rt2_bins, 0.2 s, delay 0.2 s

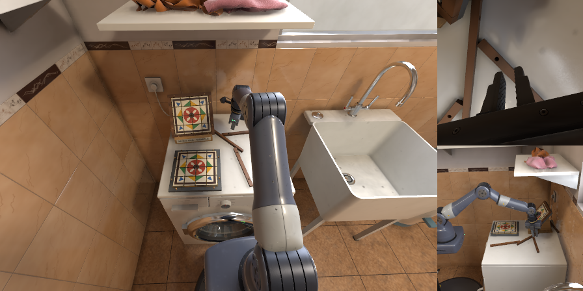R 724 -14 64, 16 7 -98, 91 -39 12, 16. Base. Camera 20 144 711, 66 -7 -75, -11 -99 0

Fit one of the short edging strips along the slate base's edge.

0 127 121 128 121 136 147 162 128 128 128
